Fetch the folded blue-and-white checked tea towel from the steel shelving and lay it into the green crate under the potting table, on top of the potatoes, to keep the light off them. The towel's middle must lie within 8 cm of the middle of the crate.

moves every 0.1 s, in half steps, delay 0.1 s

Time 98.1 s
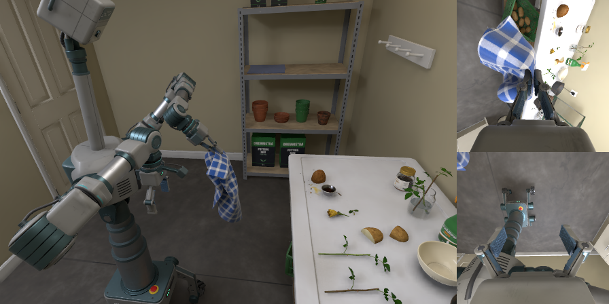C530 R434634409499600500484500401096e396601343 L478628473567575501575433501004e439582553

R498536504e523556496 L498536504e520552498
R498538504e523558496 L496538504e520552498
R498536502e523558496 L498536502502500500500e521552496
R498538502e524560497 L500538502e523554496
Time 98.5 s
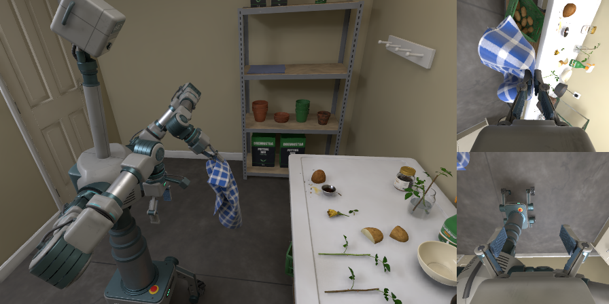C530 R434643409499600500483500401096e401614342 L478637473566575501575434501004e444594553

R500538502e524556499 L500536502e523552496
R498536502e522554498 L498536502e520552498
R498536504e524556499 L498538502e523554496
R498540502500500502500e526560499 L498542502e524558497
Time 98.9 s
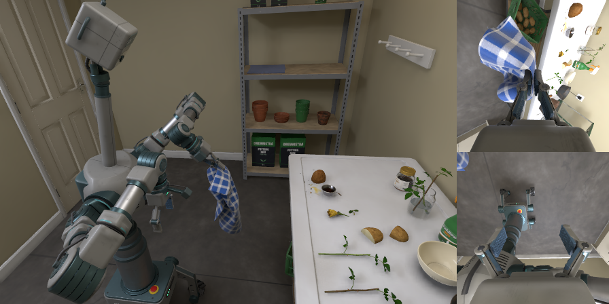C530 R434652409499600500483500401096e405626341 L479646473566575501575434501004e448605552

R500542502e528562499 L500542502e524558497
R500544502e528564499 L500544502e526560497
R498542504e528562499 L498542502e527558495
R498538504e528560499 L498538502e525556495
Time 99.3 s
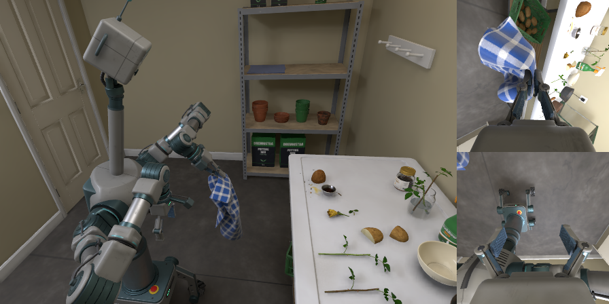C530 R435662409499600500483500401096e410639341 L479656473566575501575434501004e453617552

R498536502e528560499 L498536502e525554495
R498536502e528558499 L498536502e525554495
R498536502e528556501 L498536502e525554495
R498540502e528560501 L498540502e527558493
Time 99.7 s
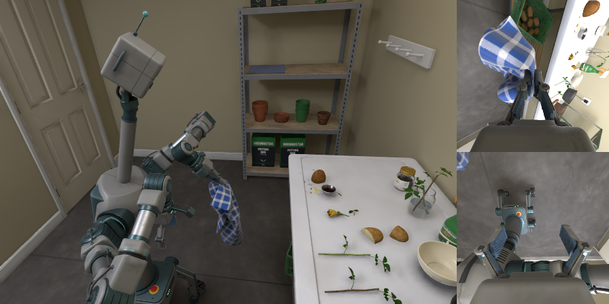C530 R435670409499600500483500401096e416651341 L479664473566575501575434501004e458629551

R498542502e528560499 L498542502e529560491
R498538502e526554501 L498538502e527556491
R498532504e522546500 L498532502e525552493
R496534504e518544498 L496534502e525554491
